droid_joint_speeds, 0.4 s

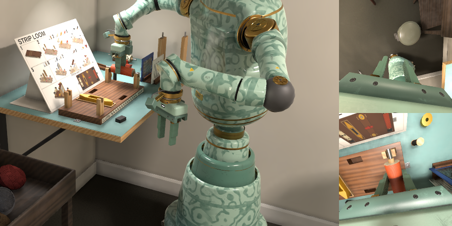R joints 31 85 -39 131 103 -97 -60, 342 -376 93, 2 -2 -100, -71 -71 0, 35. L joints 66 66 -60 117 116 -116 100, 431 325 125, 0 0 -100, 25 -97 0, 43. Torso joints 289. Base. Camera 957 1424 741, -40 -82 -40, -91 40 7

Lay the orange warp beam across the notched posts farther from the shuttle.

[-0.02, -0.04, -0.02, -0.09, 0.02, 0.02, -0.08, 0.77, 0.00, 0.00, 0.00, 0.00, 0.00, 0.00, 0.00, 0.61, 0.000, 0.000, 0.000, 0.000]
